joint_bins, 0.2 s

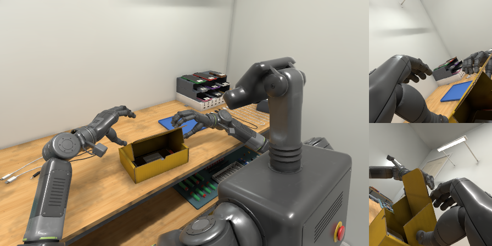R joints 53 40 -28 105 134 -45 -65, 511 -58 946, 18 89 -43, 3 43 90, 53, tips 15 13 125, 21 81 125, 4 81 125, -12 82 122, -28 83 109. L joints 69 54 -30 104 123 -48 -30, 538 145 1015, 20 -74 -64, -34 55 -76, 80, tips 15 1 125, 21 -94 126, 4 -94 126, -13 -95 122, -27 -96 106. Torso joints 135. Base. Camera -66 422 1384, 67 -58 -47, -65 -76 3

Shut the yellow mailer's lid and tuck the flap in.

128 128 128 128 128 128 128 142 128 127 127 128 128 128 128 128 128 128 128 128 128 128 128 162 136 100 143 83 136 194 211 128 128 128 128 128 128 128 128 128 128 128 128 128 128 128 128 128 128 128
